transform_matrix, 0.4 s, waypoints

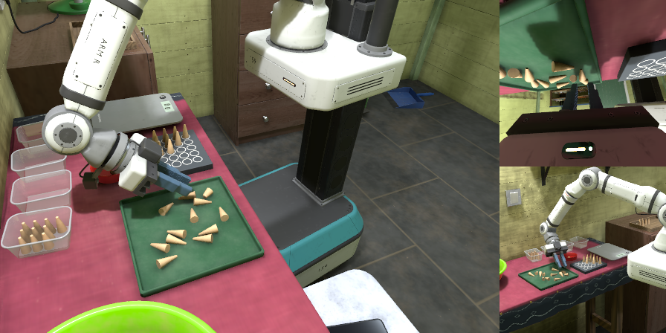R 514 228 43, -71 29 -64, -38 -92 1, 19. Base. Camera 715 721 506, -46 -64 -62, -83 56 4
matrix: 0.585 -0.384 -0.714 0.514 -0.248 -0.923 0.294 0.228 -0.772 0.005 -0.635 0.043; gripper: 0.019
base: 0.000 0.000 0.000

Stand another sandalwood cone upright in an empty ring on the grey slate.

matrix: 0.585 -0.388 -0.712 0.512 -0.245 -0.922 0.301 0.229 -0.773 -0.002 -0.634 0.022
